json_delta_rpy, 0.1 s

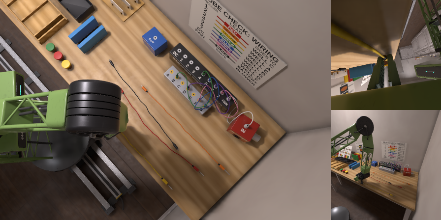R 466 76 6, -48 67 -57, -81 -58 0, 11. Camera 826 -223 1188, -1 17 -99, 99 -14 -3

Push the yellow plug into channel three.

{"arm": {"position": {"x": 0.0, "y": 0.2, "z": 1.4}, "grip": 0.00}}
